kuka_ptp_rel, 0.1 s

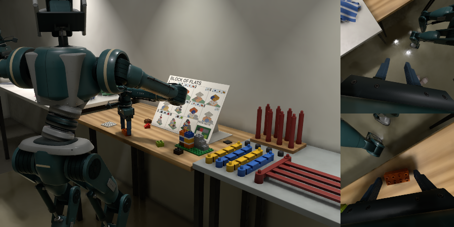R joints 57 41 -83 123 -119 90 127, 327 -124 25, -1 0 -100, 74 68 0, 86. L joints 98 102 -69 98 114 -113 -70, 285 501 322, 9 -33 -94, -97 -24 -1, 40. Torso joints 338. Base. Camera -1185 -809 584, 92 27 -28, 28 -96 -1

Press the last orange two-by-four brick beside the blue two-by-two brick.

R: GRIP(47.8)
